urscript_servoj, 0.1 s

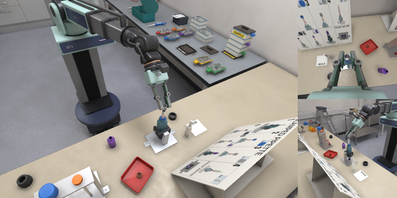R joints -15 93 90 98 -18 -49 -155, 842 149 236, 73 -6 -68, -7 -100 0, 18. Torso joints 649. Base. Camera 1156 -105 681, -59 35 -72, 49 87 3
servoj([-0.2535, 1.6194, 0.090, 0.098, -0.3204, -0.8518, -2.6991])
rq_move(208)
set_torso([0.649])
set_base([0.000, 0.000, 0.0000])

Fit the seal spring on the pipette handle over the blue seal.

servoj([-0.2537, 1.6097, 0.089, 0.098, -0.3241, -0.8421, -2.6937])
rq_move(255)
set_base([0.000, 0.000, 0.0001])
